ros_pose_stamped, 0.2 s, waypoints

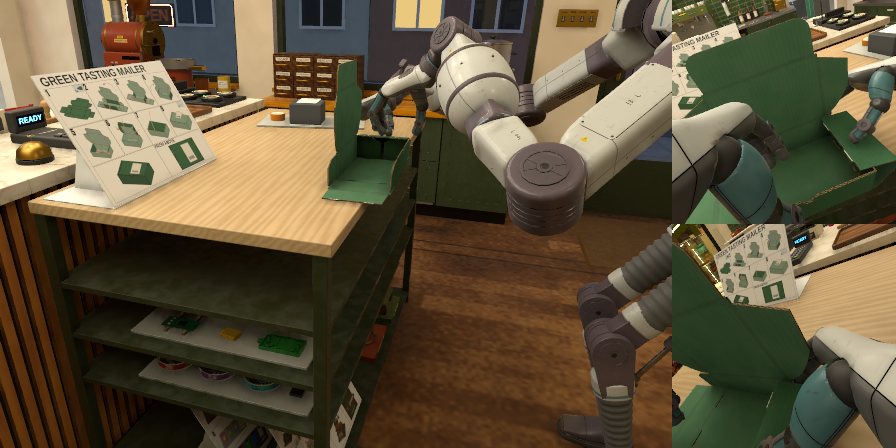R 776 -72 934, -25 80 -55, 97 19 -16, 84, tips 24 6 153, 29 110 155, 6 110 155. L 670 64 988, 3 -26 -97, -100 -3 -2, 62, tips 21 -17 153, 30 -99 154, 6 -99 154. Base. Camera 469 1294 1240, 26 -88 -39, -96 -29 1
right_pose: {position: {x: 0.7763, y: -0.0717, z: 0.9342}, orientation: {x: -0.589, y: -0.655, z: -0.243, w: 0.406}}
right_gripper: {position: 0.0838}
right_thumb: {thumb_x: 0.0245, thumb_y: 0.0058, thumb_z: 0.1527}
right_index: {index_x: 0.0294, index_y: 0.1099, index_z: 0.1546}
right_middle: {middle_x: 0.0057, middle_y: 0.1100, middle_z: 0.1546}
left_pose: {position: {x: 0.6701, y: 0.0642, z: 0.9880}, orientation: {x: 0.709, y: -0.693, z: 0.101, w: 0.085}}
left_gripper: {position: 0.0618}
left_thumb: {thumb_x: 0.0210, thumb_y: -0.0170, thumb_z: 0.1534}
left_index: {index_x: 0.0300, index_y: -0.0993, index_z: 0.1544}
left_middle: {middle_x: 0.0057, middle_y: -0.0991, middle_z: 0.1544}
base: {forward: 0.0000, left: 0.0000, turn_left: 0.000}

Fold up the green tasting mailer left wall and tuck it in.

right_pose: {position: {x: 0.7769, y: -0.0711, z: 0.9210}, orientation: {x: -0.585, y: -0.664, z: -0.251, w: 0.392}}
right_gripper: {position: 0.0688}
right_thumb: {thumb_x: 0.0024, thumb_y: 0.0158, thumb_z: 0.1506}
right_index: {index_x: 0.0294, index_y: 0.1098, index_z: 0.1547}
right_middle: {middle_x: 0.0062, middle_y: 0.1091, middle_z: 0.1541}
left_pose: {position: {x: 0.6893, y: 0.1106, z: 0.9978}, orientation: {x: 0.683, y: -0.710, z: 0.162, w: 0.046}}
left_gripper: {position: 0.0617}
left_thumb: {thumb_x: 0.0211, thumb_y: -0.0168, thumb_z: 0.1534}
left_index: {index_x: 0.0300, index_y: -0.0986, index_z: 0.1552}
left_middle: {middle_x: 0.0058, middle_y: -0.0989, middle_z: 0.1544}
base: {forward: -0.0001, left: 0.0001, turn_left: 0.000}
